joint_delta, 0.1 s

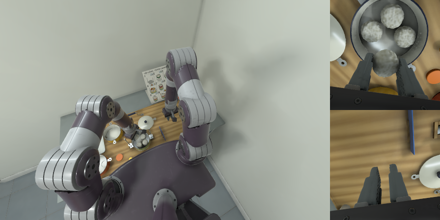R joints 10 24 33 117 1 6 -9, 337 -238 161, 0 0 -100, 4 100 0, 18. L joints -28 29 50 92 -2 9 73, 342 38 99, 0 0 -100, -68 73 0, 42. Torso joints 826. Base. Camera 4 -32 887, 47 -24 -85, -45 -89 0

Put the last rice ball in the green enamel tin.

L500513502491499494501499 B500500500
